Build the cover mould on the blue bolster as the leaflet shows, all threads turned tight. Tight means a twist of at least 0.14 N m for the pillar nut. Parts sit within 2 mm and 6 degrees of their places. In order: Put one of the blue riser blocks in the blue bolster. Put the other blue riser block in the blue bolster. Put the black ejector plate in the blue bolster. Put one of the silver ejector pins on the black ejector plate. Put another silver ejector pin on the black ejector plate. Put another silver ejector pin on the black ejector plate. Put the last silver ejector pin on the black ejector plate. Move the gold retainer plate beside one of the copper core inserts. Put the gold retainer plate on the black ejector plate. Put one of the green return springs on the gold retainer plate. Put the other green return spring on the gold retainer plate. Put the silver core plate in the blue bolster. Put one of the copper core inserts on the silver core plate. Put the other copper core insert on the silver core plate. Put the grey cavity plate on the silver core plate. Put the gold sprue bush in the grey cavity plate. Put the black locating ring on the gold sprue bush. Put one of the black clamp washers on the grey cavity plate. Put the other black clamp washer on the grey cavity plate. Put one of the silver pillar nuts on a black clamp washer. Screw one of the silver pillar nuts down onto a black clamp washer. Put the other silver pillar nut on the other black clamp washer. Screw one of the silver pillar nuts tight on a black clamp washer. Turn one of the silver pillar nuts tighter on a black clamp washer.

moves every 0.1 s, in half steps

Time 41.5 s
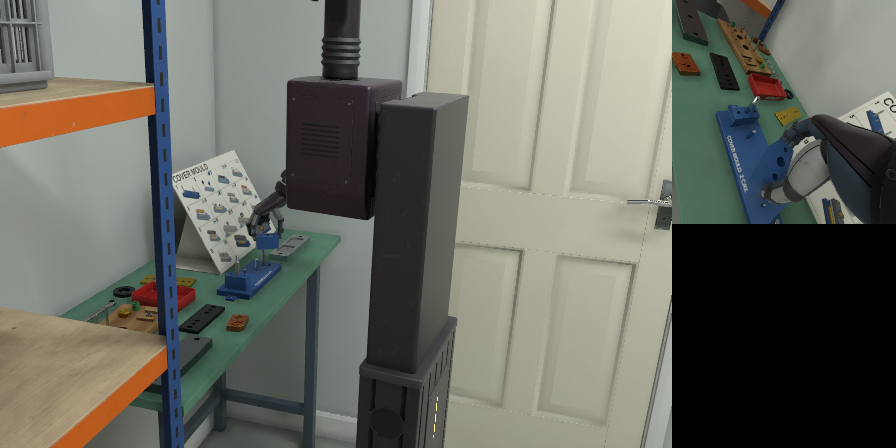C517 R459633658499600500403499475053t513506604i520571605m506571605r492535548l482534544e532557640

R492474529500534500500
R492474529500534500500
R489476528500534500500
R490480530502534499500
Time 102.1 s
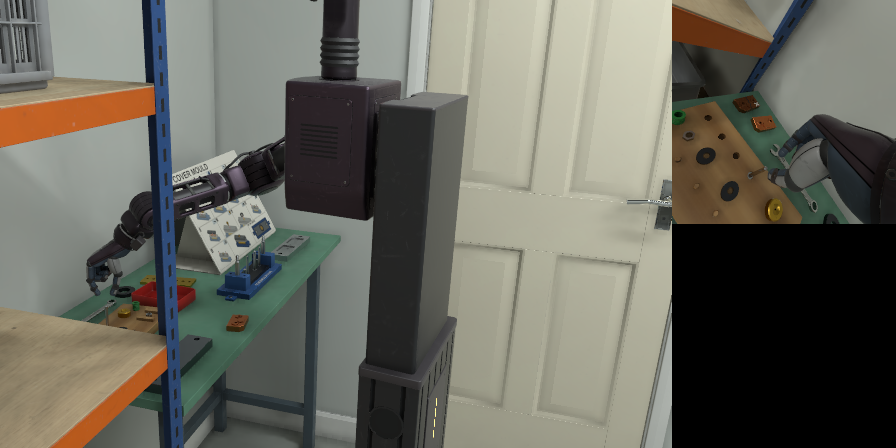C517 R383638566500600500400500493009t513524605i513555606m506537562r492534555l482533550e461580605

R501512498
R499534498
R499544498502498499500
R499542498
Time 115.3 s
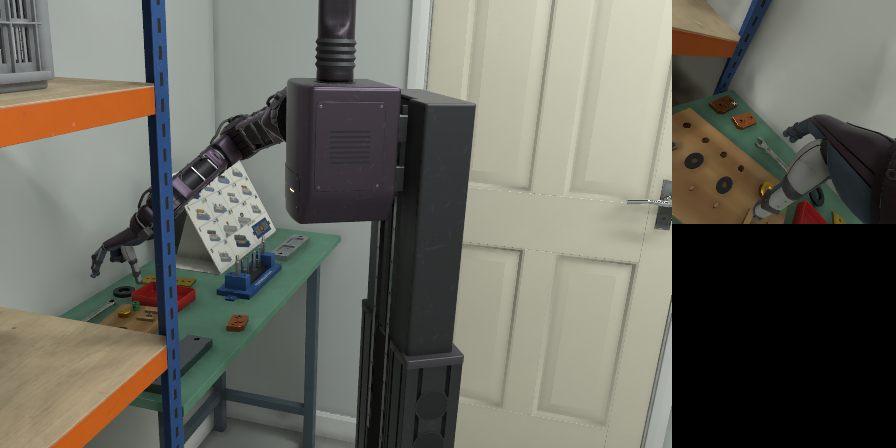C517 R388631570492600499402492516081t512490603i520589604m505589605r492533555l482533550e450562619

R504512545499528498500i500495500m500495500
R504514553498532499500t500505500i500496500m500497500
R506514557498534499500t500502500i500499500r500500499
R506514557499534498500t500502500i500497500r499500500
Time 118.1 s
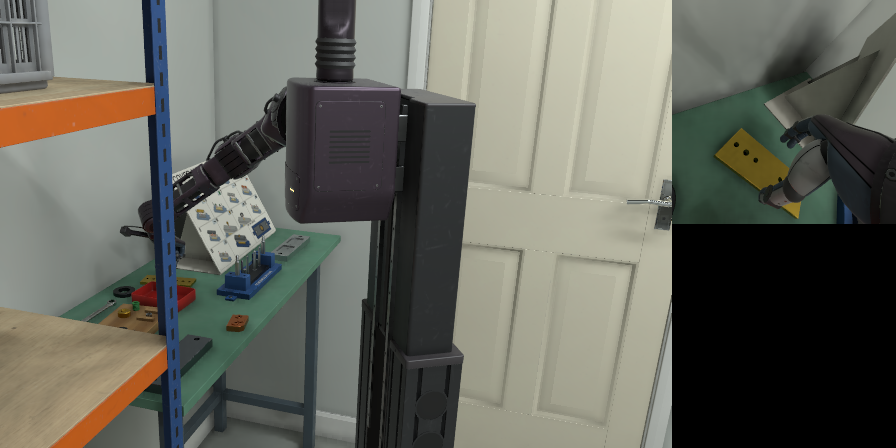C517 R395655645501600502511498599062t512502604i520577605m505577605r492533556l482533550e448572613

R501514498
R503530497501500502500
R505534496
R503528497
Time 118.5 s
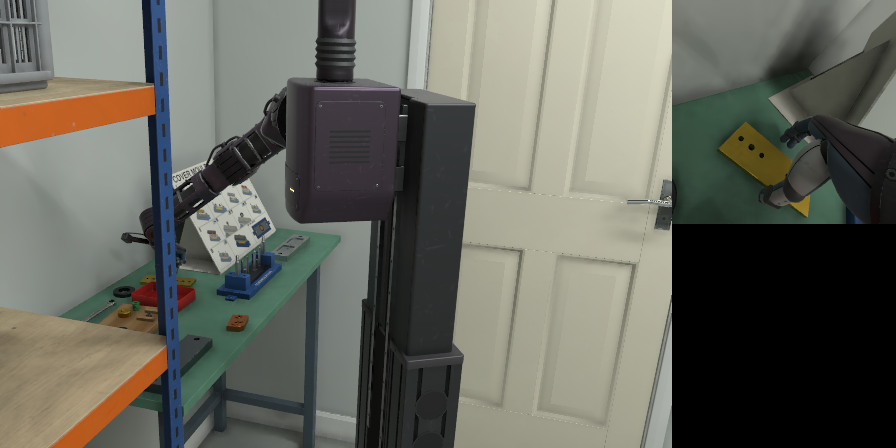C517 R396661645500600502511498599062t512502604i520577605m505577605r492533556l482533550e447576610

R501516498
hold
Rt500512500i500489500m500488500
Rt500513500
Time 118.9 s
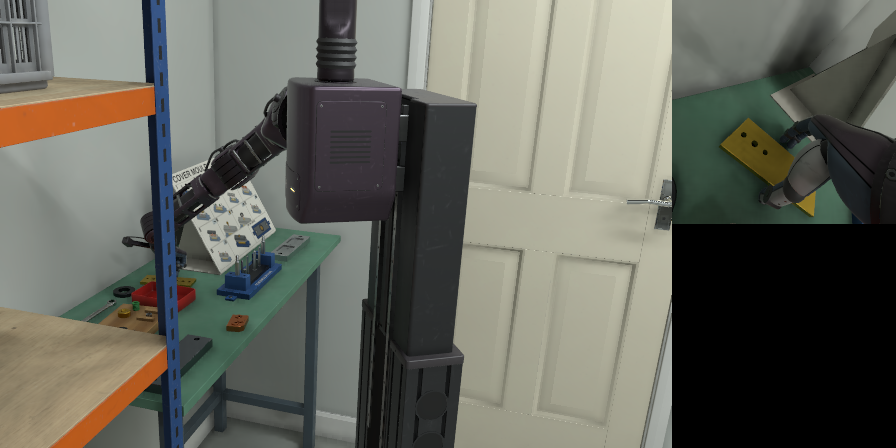C517 R396662645500600502511498599059t512503604i520574606m505574605r492533556l482533550e446577609

Ri500490500m500490500
Rt501507500i500500499m500499499r500500499
Rt501514499i500498500m500497499r500500497l500500498
Rt502520497i499495499m500494498
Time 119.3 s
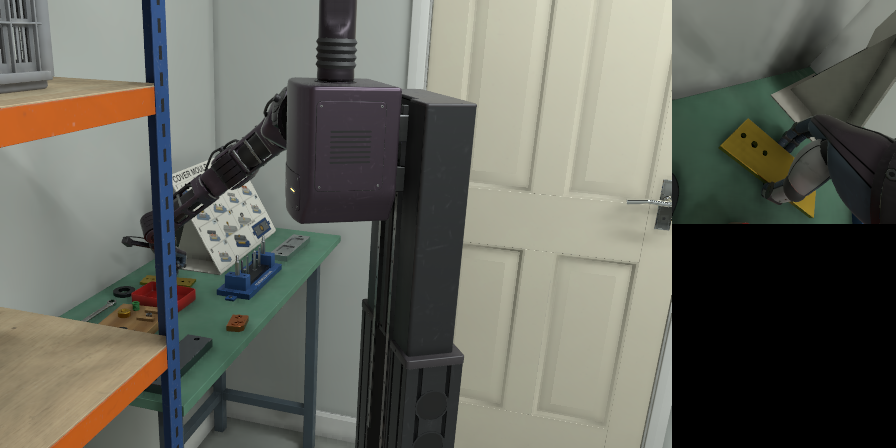C517 R396662644500600501511499599048t512508604i520568605m505568605r492533555l482533549e446577609

Rt502519498r500500497l501500498
Rt502522497i499490499m500489498l501501498
Ri500489499r500500498
Rr500500498l500500498
Rr500500498l500500498
R502500499
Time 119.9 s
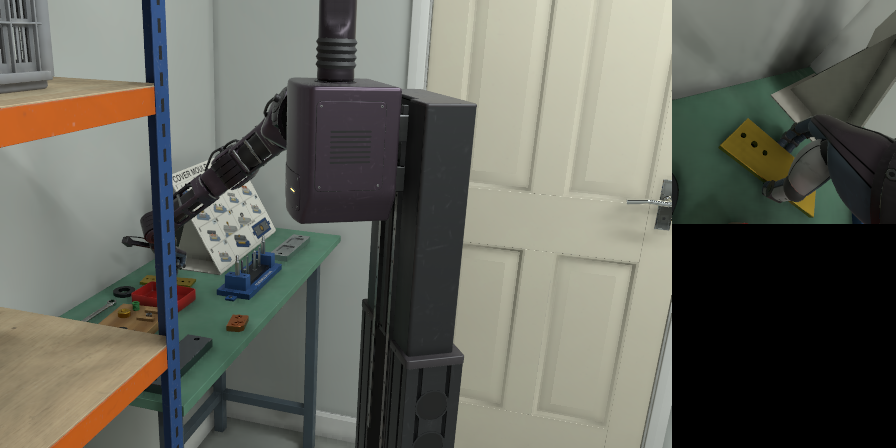C517 R396662644500600501511499599045t512509604i520566605m506566605r492533550l482534545e446577609

R502492499i499491499m499490498r500501498l500500498
R505476495502498499500
R515452485502490499500
R524440475502482499500
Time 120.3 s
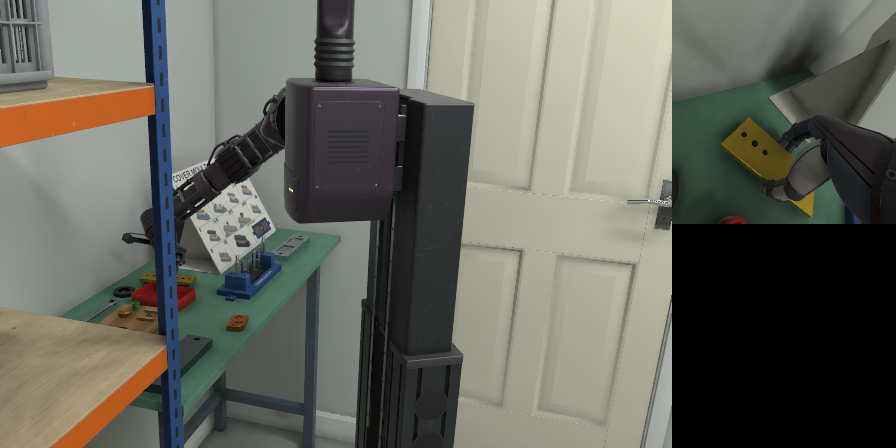C517 R397658643500600502508498600045t512510605i520567605m505567605r492534549l482534543e449573614

R534440466500476500500r500501499l500501500
R538456458500470500500
R543474453500466500500
R546484450498464499500
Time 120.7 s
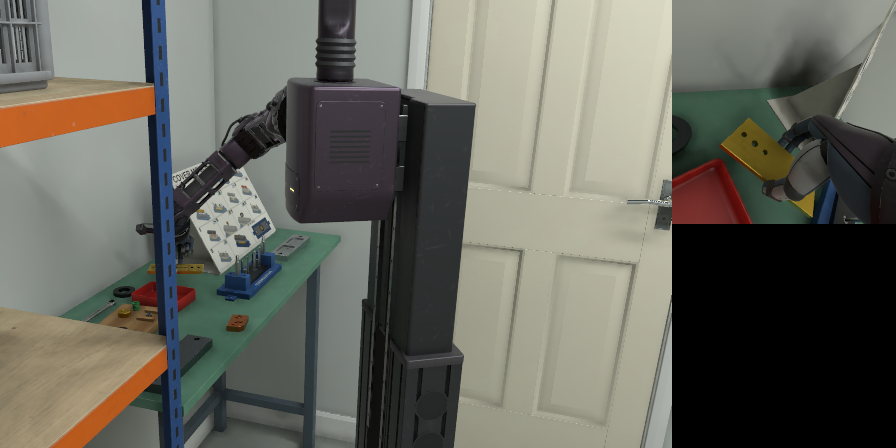C517 R403650636499600503489497599045t512510605i520567605m505567605r492535548l482535543e457560623

R546486450498464499500t501521496r499501499
R537490461499472498500
R517494481500486500500
hold
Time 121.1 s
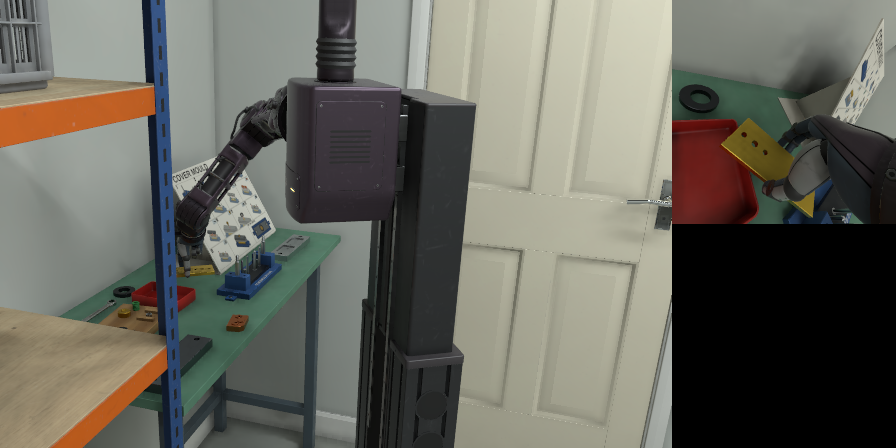C517 R412648627499600502467498595045t512510604i520567605m505567605r491536547l482535543e460555626

hold
hold
hold
hold
hold
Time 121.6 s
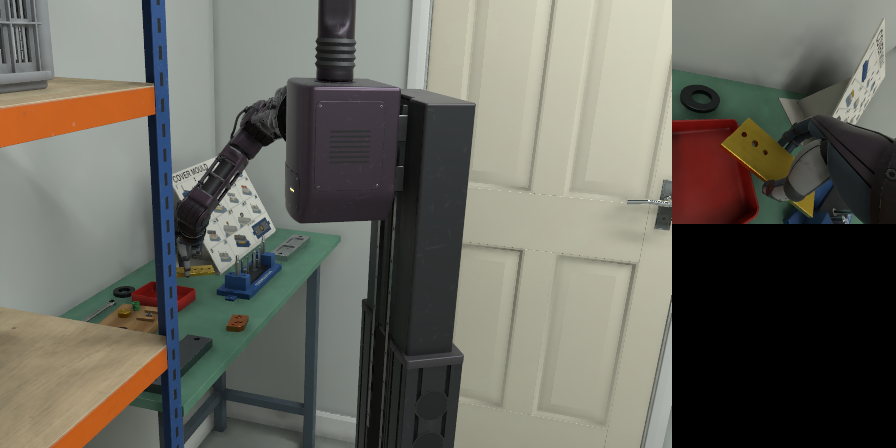C517 R412648627499600502467498594045t512510604i520567605m505567605r491536547l482535543e460555626

Re511512501
hold
Re515514502
Re521522502
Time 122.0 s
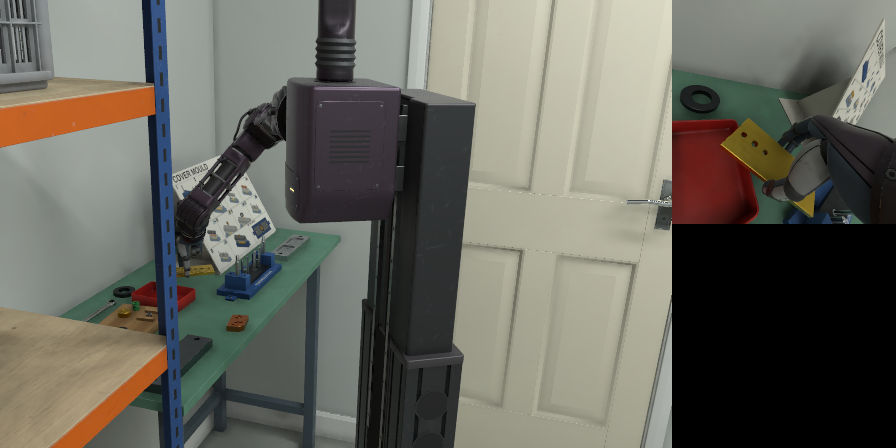C517 R411648627499600502467498594045t512510604i520567605m505567605r491536547l482535543e463557627

Re523522502
Re523524500
R498496499e526530497
Re532536495
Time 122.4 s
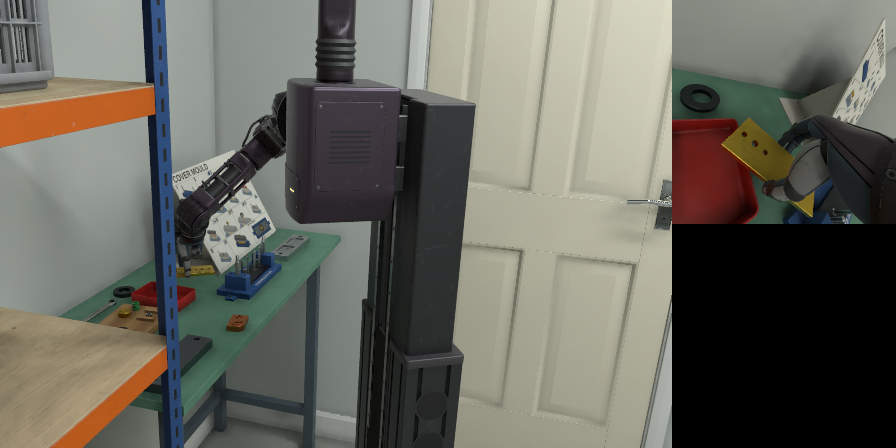C517 R411648627499600502467498594045t512510604i520567605m505567605r491536547l482535543e469563627

Re535542492
Re539548489
Re541556482
Re532546483
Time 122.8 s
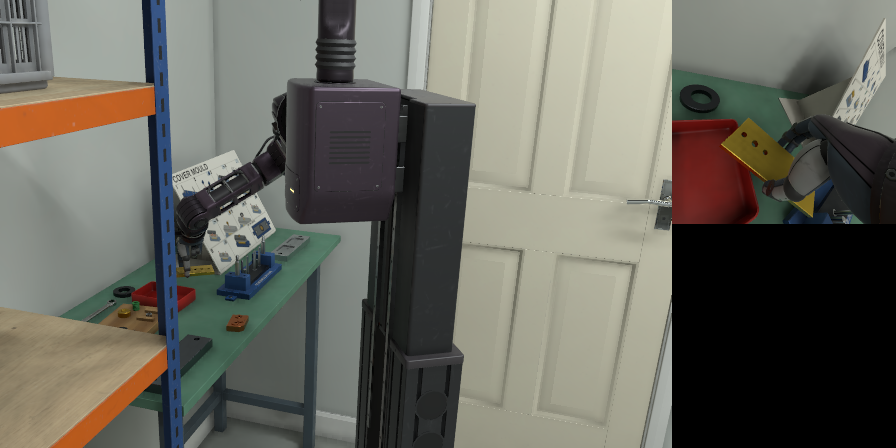C517 R411648628499600502467498594045t512510604i520567605m505567606r491536547l482535543e477573624

hold
hold
hold
R518492476500484500500t500521497m500489497
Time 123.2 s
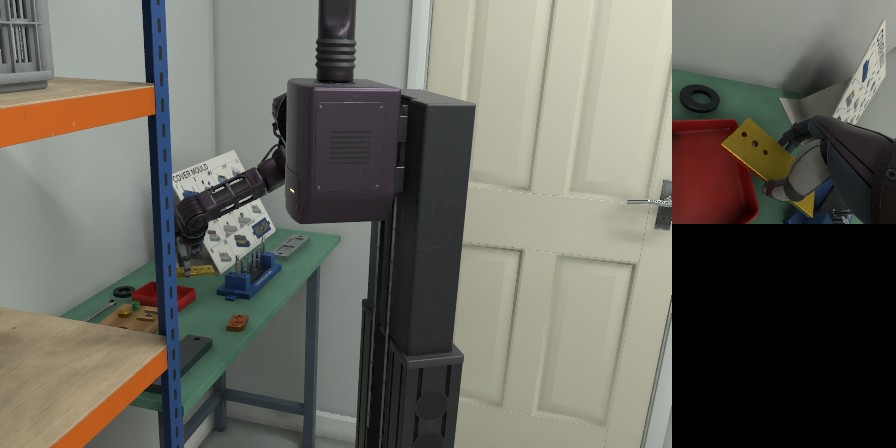C517 R411648628499600502467498594045t512510604i520567605m505567605r491536547l482535543e479576623

R536488457500470500500
R544488450500464500500
R544490450500462500500
R544494450500464500500
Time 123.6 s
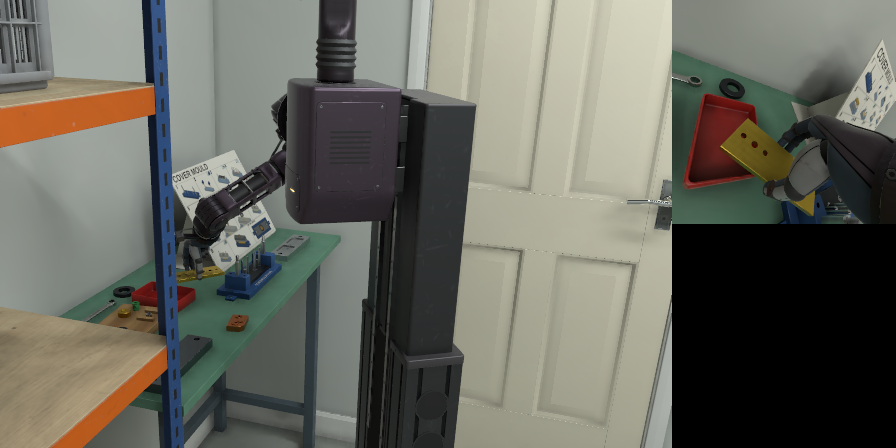C517 R420646618499600502444498583045t511510605i520567605m506567605r491536547l482535543e486569626

R544498450500464500500e526474509
R544502450499464498500e523478508
R544506450499464498500e522484504
R544510450500464500500e523490502
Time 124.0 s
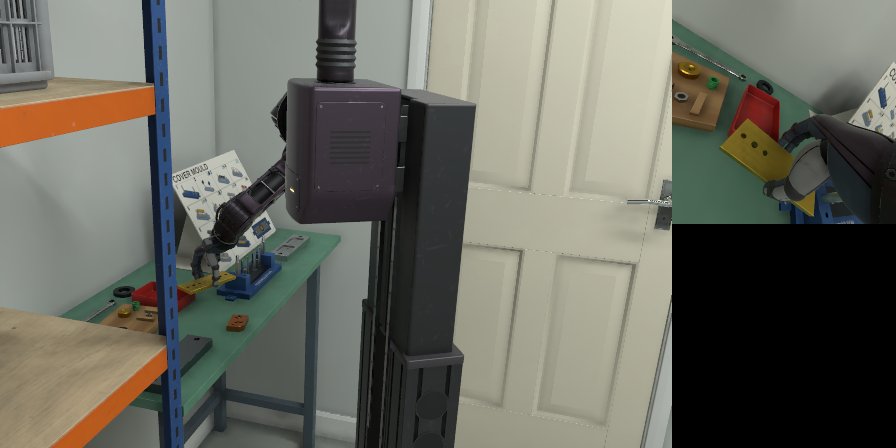C517 R428647609499600502426498567045t511510605i520567605m506567605r491536547l482535543e492565628

R544512450498464501500e523494500
R547512452500464500500e520496498
R547510452500464500500t502521496
R544510450500464500500
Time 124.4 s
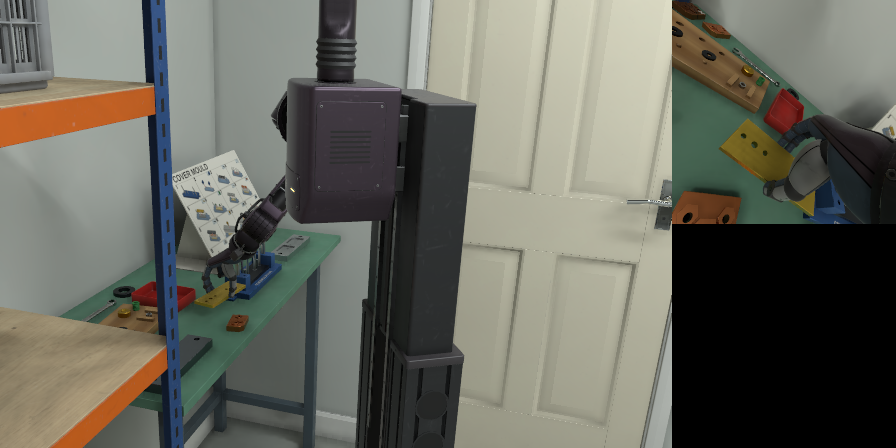C517 R439650597498600501409497541045t511510604i520567605m506567605r491536547l482535543e497565627

R544512450500464500500
R541516453500466500500
R538522456500470500500
R528520467500476500500
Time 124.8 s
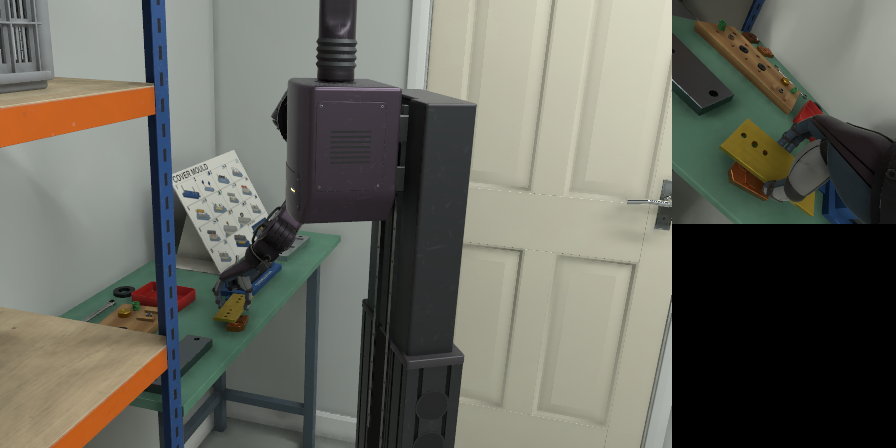C517 R448653588497600501402497519045t511510604i520567605m506567605r491536547l482535543e502567625

R519516478499482498500
R509508487
R500502494500498500500t503521497
hold
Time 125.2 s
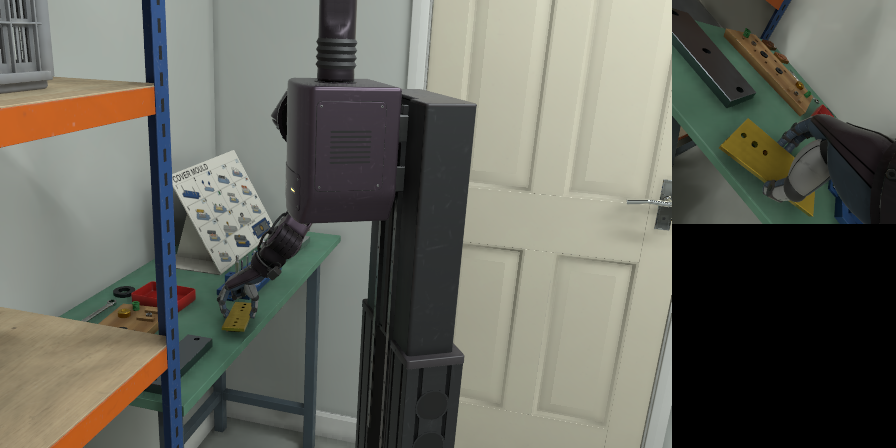C517 R451657584498600501400497508045t512510604i520567605m506567605r491536547l482535543e504569624

hold
hold
hold
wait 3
R502504501499500498500e492498502
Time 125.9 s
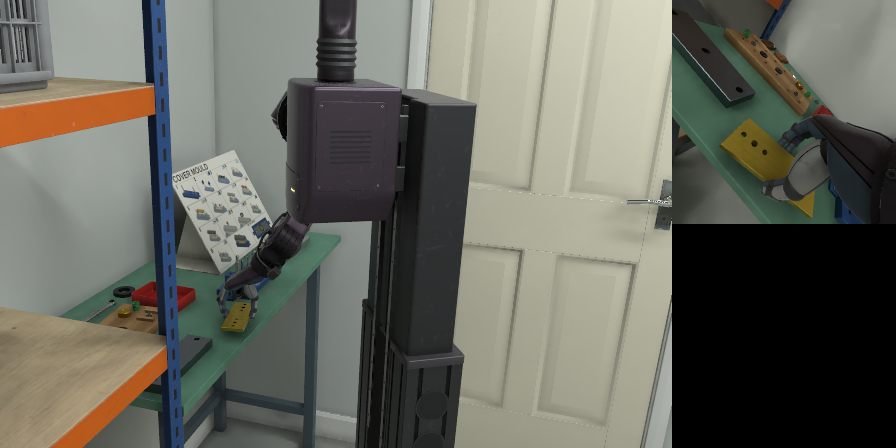C517 R451657584497600500400497509045t513509605i520567605m506567605r491536547l482535543e504569624

R505508503498500499500e494498502
hold
R501500498t500522496
hold
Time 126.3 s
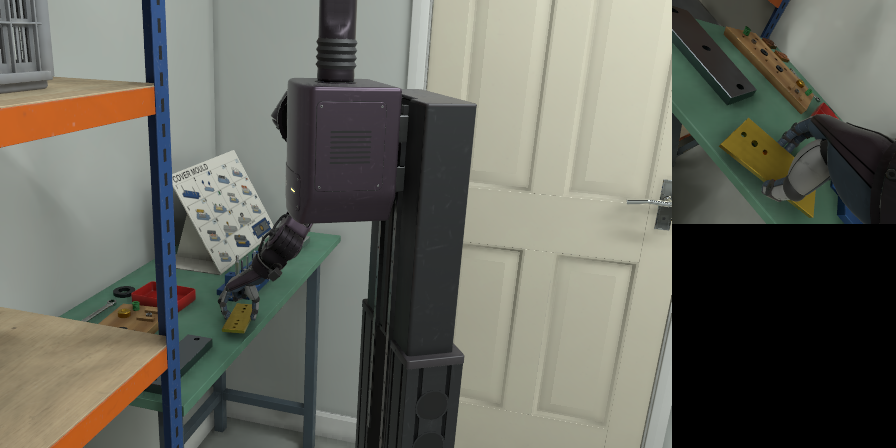C517 R452658585498600499400498509045t513510605i520567605m506567605r491536547l482535543e503569625

hold
R499502498t501516498i499492499m500492498
Rt500505500i500497500m500497500
Rt500499500i500501500m500501500
Rt500497500i500503500m500503500
Rt500496500i500505500m500505500
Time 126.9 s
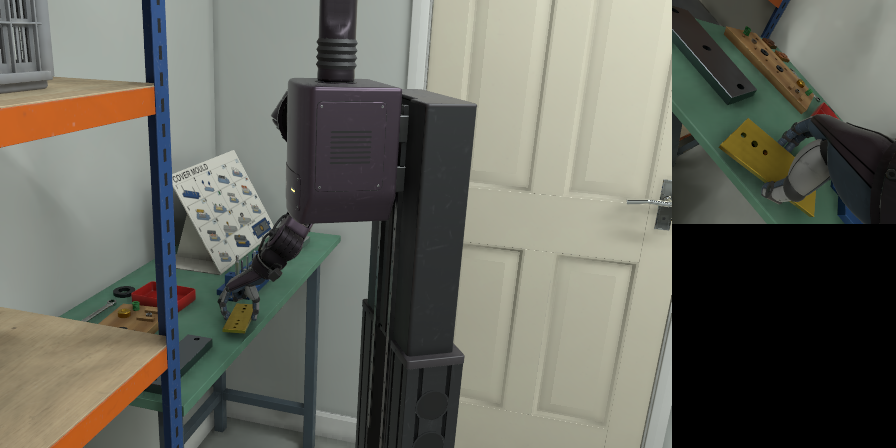C517 R452658585498600499400498509049t512507605i520569606m506569605r491536547l482535543e503569625

Rt501492500i500509500m500509500r500500501l500500501
Rt501495500i500507500m500507500r500498505l500498505
Rt500498500i500503500r500499504
Rm499500500l500500502
